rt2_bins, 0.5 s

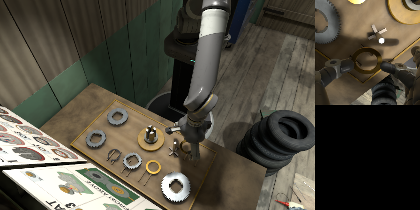R 580 271 100, 1 0 -100, -76 -65 -1, 50, tips 0 -38 163, 30 96 176, 0 35 164, -30 96 176. Camera 1004 364 861, -55 -31 -77, -51 86 2

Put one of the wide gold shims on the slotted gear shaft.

0 131 80 209 127 129 174 196 128 128 128 128 128 128 128 128 128 128 128 128
